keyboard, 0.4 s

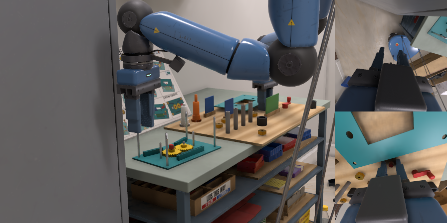R 343 428 1736, 0 100 0, 69 0 73, 28. L -66 277 1004, 0 100 0, 52 0 86, 39. Base. Camera 451, -1 24 97, 100 4 0

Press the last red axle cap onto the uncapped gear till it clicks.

R> x26
